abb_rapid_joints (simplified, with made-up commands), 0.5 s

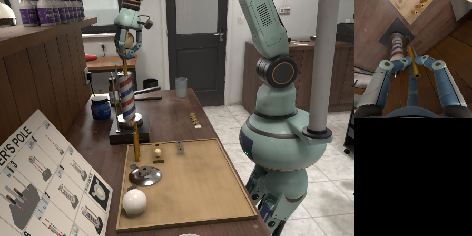R joints 0 13 81 3 68 -18, 546 16 337, 23 5 -97, 93 29 23, 8, tips 0 -11 146, 11 6 146, -10 5 145. Torso joints 314. Base. Camera 454 982 494, -8 -92 -39, -99 10 -3
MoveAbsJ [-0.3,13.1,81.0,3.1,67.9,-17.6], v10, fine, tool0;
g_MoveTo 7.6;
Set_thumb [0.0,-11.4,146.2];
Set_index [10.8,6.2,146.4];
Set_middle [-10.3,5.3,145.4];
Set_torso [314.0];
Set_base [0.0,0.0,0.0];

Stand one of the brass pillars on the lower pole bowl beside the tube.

MoveAbsJ [14.5,26.3,53.1,14.3,88.3,-58.9], v300, fine, tool0;
g_MoveTo 0.0;
Set_thumb [0.0,3.0,138.1];
Set_index [-8.6,-5.0,133.2];
Set_middle [7.7,-0.7,135.4];
Set_base [0.0,0.1,0.0];
